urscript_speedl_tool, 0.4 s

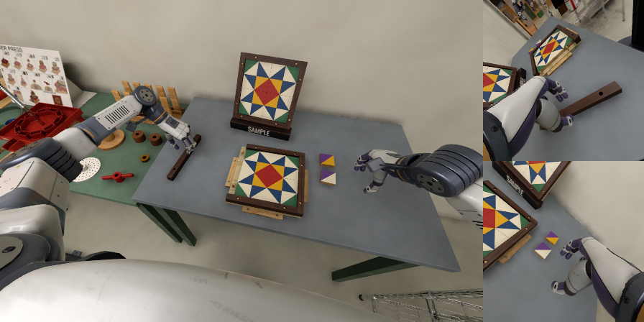R 357 471 289, 0 100 -1, 13 1 99, 60, tips 15 9 124, 24 85 125, 6 85 126, -10 40 66, -21 39 60. L -234 575 491, 1 100 0, -96 1 29, 38, tips 15 -20 124, 23 -73 125, 6 -74 126, -10 -40 66, -21 -39 60. Base. Head 12 53. Camera 1433, 0 80 60, 100 0 0

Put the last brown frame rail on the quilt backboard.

speedl(in_tool([0.000, 0.000, 0.000, 0.00, 0.00, 0.00]), a=5) # right
rq_move(96) # right
set_thumb([0.000, 0.000, 0.000]) # right
set_index([0.000, 0.000, 0.000]) # right
set_middle([0.000, 0.000, 0.000]) # right
set_ring([0.000, 0.000, 0.000]) # right
set_little([0.000, 0.000, 0.000]) # right
speedl(in_tool([0.002, 0.000, 0.002, 0.00, -0.01, 0.06]), a=5) # left
rq_move(153) # left
set_thumb([0.000, 0.000, 0.000]) # left
set_index([0.000, 0.000, 0.000]) # left
set_middle([0.000, 0.000, 0.000]) # left
set_ring([0.000, 0.000, 0.000]) # left
set_little([0.000, 0.000, 0.000]) # left
set_base([0.000, 0.000, 0.000])
set_head([0.00, 0.00])
